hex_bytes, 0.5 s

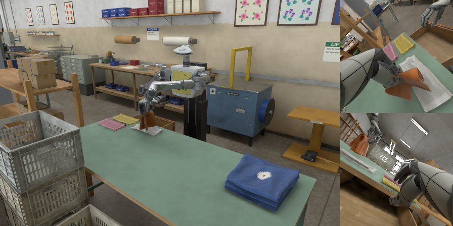R -216 742 2179, -44 72 -53, -47 -69 -55, 51, tips 13 17 134, 25 84 135, 6 84 135, -11 85 131. L -202 631 1784, 0 100 0, 77 0 -64, 4, tips 16 -35 135, 27 -53 135, 5 -56 137, -11 -52 131. Base. Camera 1600, 0 33 94, 100 1 0

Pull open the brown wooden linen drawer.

7ADB92A3199E7F68058138008008008008008008008008008008008008617E28067FD7E8800FFF800800800800800800800800800800800800800800800
